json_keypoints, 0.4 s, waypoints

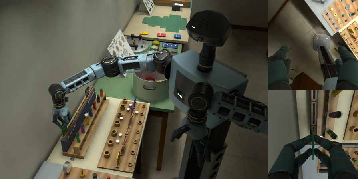R 553 -469 209, 0 1 -100, -69 73 1, 0, tips 19 -7 130, 19 6 131, -19 6 130, -19 -7 130. L 350 216 526, 0 0 -100, 0 -100 0, 112, tips 19 66 131, 19 -66 131, -19 -66 131, -19 66 131. Base. Camera 853 563 1189, -49 -64 -59, -81 59 2
{"right": {"points": [553.7, -470.0, 328.6, 560.1, -476.6, 208.5, 546.4, -462.1, 208.6], "thumb": [18.7, -6.8, 130.0], "index": [18.6, 5.8, 131.1], "middle": [-18.6, 6.0, 130.3], "ring": [-18.6, -6.7, 130.5]}, "left": {"points": [350.4, 216.3, 645.7, 350.3, 150.5, 525.7, 350.1, 282.2, 525.8], "thumb": [18.6, 66.1, 131.0], "index": [18.6, -66.1, 131.0], "middle": [-18.6, -66.1, 131.0], "ring": [-18.6, 66.1, 131.0]}, "base": [0.0, 0.0, 0.000]}

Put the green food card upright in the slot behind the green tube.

{"right": {"points": [554.0, -467.8, 323.0, 560.2, -474.5, 202.9, 546.8, -459.6, 203.1], "thumb": [18.7, 26.8, 104.3], "index": [18.6, -41.2, 81.1], "middle": [-18.6, -37.7, 85.5], "ring": [-18.6, 36.9, 85.7]}, "left": {"points": [350.2, 216.3, 645.8, 350.2, 150.4, 525.8, 350.0, 282.1, 525.7]}, "base": [-0.1, -0.1, 0.000]}
